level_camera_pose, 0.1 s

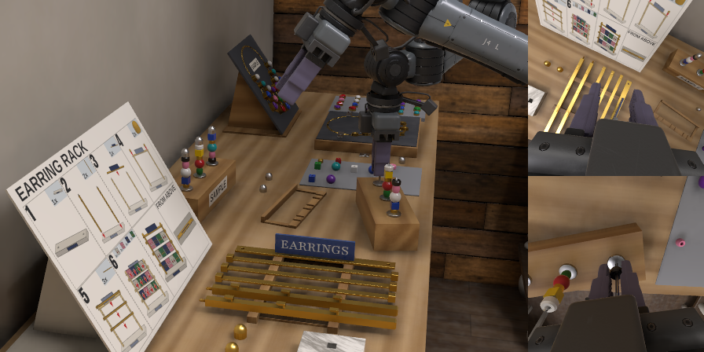R 239 562 1495, 0 100 0, -4 0 100, 16. L 41 328 1214, -57 82 -3, -5 0 100, 40. Base. Camera 655, 0 36 93, 100 -1 0
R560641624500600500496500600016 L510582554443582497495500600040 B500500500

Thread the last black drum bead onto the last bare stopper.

R560645624500600500496500600031
